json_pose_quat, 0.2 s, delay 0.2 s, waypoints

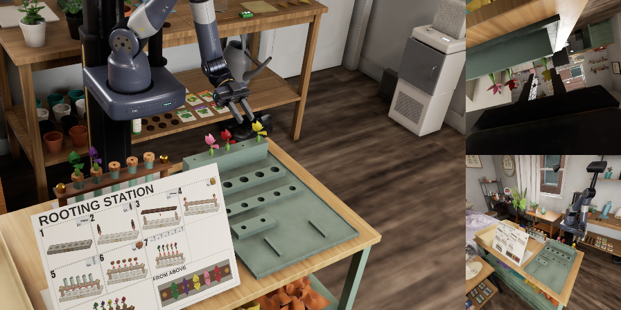R 461 217 115, 93 0 -38, 0 100 0, 30. Base. Camera 1667 -667 1019, -67 47 -58, 52 85 8
{"arm": {"position": [0.461, 0.217, 0.115], "rotation": [0.559, 0.000, 0.829, 0.001], "gripper": 0.030}, "base": [0.000, 0.000, 0.000]}

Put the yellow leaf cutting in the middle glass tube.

{"arm": {"position": [0.477, 0.224, 0.105], "rotation": [0.563, -0.007, 0.826, 0.005]}}
